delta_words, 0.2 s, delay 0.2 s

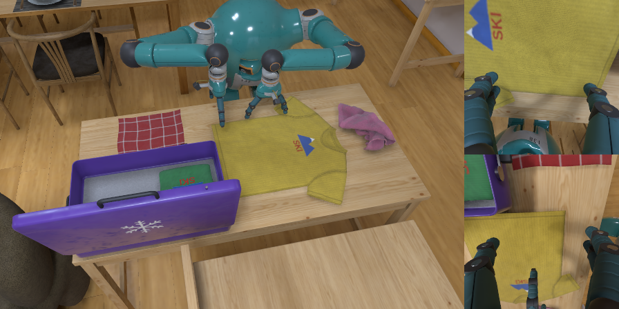R -42 928 936, -1 100 1, -21 -1 98, 126, tips 0 -74 146, 12 73 147, -12 73 147. L 137 962 954, 0 100 0, -97 0 -25, 126, tips 0 74 146, 12 -72 147, -12 -72 147. Base. Camera 1097, 1 79 61, 100 -1 0

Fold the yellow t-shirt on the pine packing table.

R right 1 down 13 near 1 close 30t500516500i500480500m500480500 L right 50 down 2 away 14 ccw 14 close 31t500484500i500520500m500520500 B500500500
